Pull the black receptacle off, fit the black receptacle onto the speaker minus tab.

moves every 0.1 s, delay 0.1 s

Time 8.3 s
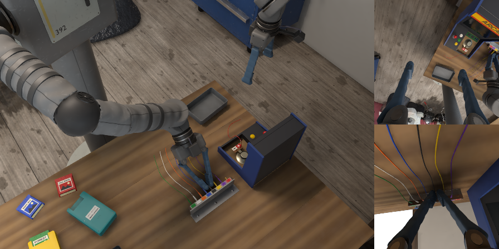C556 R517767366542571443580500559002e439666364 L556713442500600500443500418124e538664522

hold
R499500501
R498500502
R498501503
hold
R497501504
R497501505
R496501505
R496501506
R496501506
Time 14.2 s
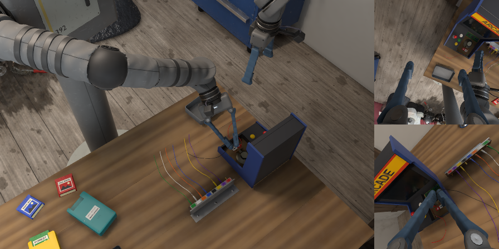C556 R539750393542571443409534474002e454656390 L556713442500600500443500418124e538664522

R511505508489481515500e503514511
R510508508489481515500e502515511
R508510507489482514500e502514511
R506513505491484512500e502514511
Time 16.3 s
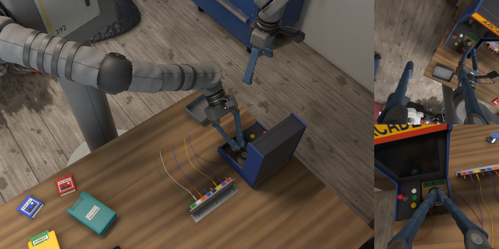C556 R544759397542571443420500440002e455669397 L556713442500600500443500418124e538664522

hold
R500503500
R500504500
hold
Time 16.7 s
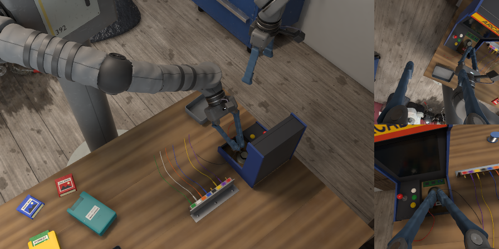C556 R544760397542571443420500440002e455669397 L556713442500600500443500418124e538664522

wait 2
R500503500
R499505500
R499506500
R499507500
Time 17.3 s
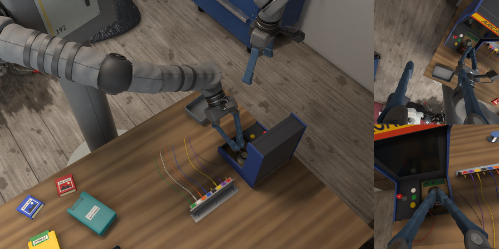C556 R544760397543570443420500440002e455670398 L556713442500600500443500418124e538664522

R499508500
R499508500
R499508500
R499508500
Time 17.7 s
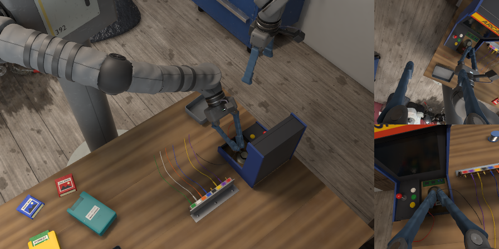C556 R544761397543570443420501440002e455670398 L556713442500600500443500418124e538664522

R499508500
R499509500
hold
R499505500500500501500
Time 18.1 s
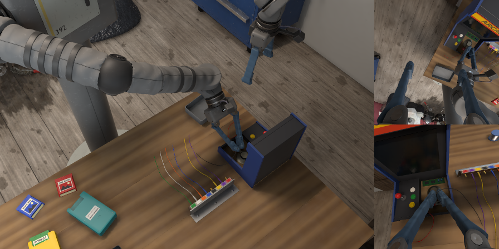C556 R544761397543570443420501440002e455671398 L556713442500600500443500418124e538664522

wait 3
R499504500
R499502500
R500501500
R500499500
hold
hold
R500498500
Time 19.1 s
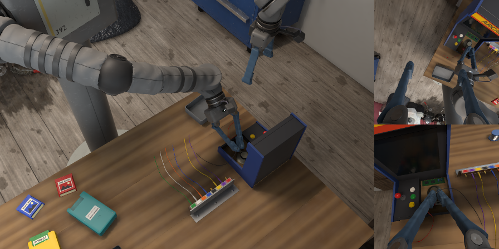C556 R544762397542571443420500440002e455671398 L556713442500600500443500418124e538664522

hold
hold
R500500500
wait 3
R500500500500500500508
hold
hold
R500498500
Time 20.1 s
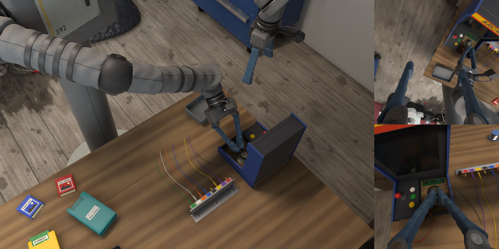C556 R544762397542571443420500440002e455671398 L556713442500600500443500418124e538664522

R500497500
R500495500
R500493500500500500510
R500492501500500500504
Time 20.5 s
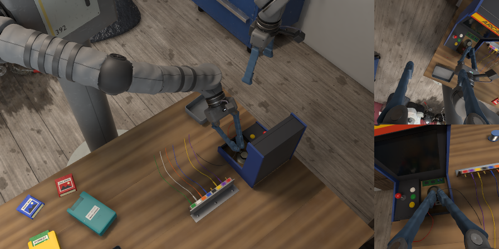C556 R543761397542571443420500441007e455670398 L556713442500600500443500418124e538664522

R503490503
R500490507
R497490512500499499515 L500500500
R487487520
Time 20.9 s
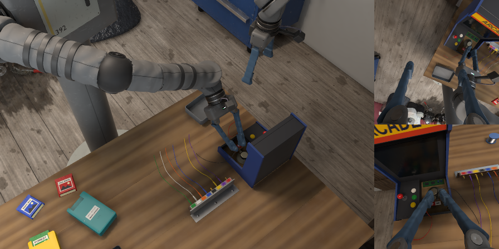C556 R543758397542571443420500440014e455668397 L556713442500600500443500418124e538664522

R480480527
R475471533 L500500500
R474467534
R478471529
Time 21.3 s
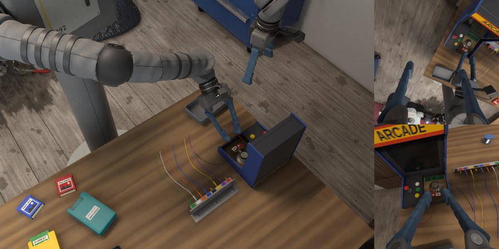C556 R537752406543570443420500440030e456661397 L556713442500600500443500418124e538664522

R483477522e501480502
R490486513
hold
hold
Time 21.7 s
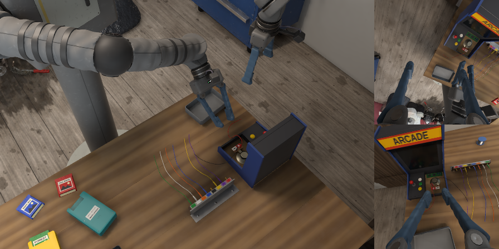C556 R532744413543571443420500440030e457653398 L556713442500600500443500418124e538664522

hold
hold
hold
hold
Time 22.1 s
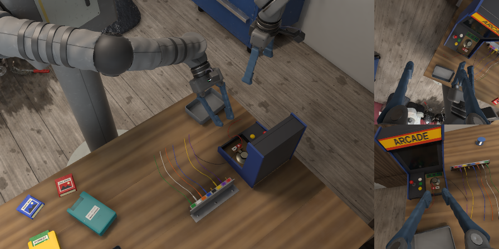C556 R532744413542571443420500440030e457653398 L556713442500600500443500418124e538664522

hold
hold
hold
hold
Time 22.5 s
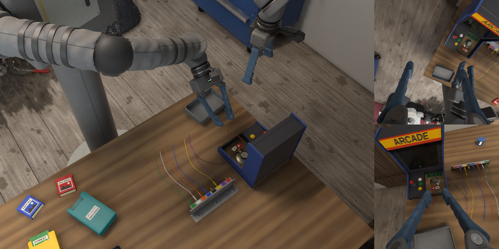C556 R532744413542571443420500440030e457653398 L556713442500600500443500418124e538664522

done
